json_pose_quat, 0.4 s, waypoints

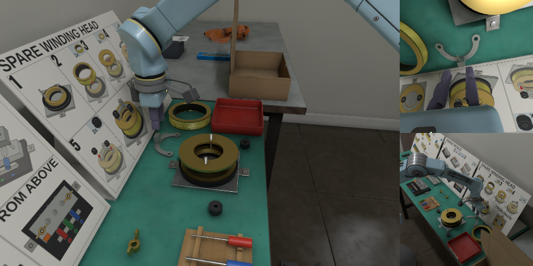R 553 -372 849, -1 0 -100, 1 100 0, 28. Camera 370 122 1171, 13 -82 -56, -99 -16 -1
{"arm": {"position": [0.553, -0.372, 0.849], "rotation": [0.003, -0.003, -1.000, 0.000], "gripper": 0.028}}

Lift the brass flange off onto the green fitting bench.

{"arm": {"position": [0.478, -0.353, 0.875], "rotation": [0.004, -0.003, -1.000, -0.001], "gripper": 0.039}}
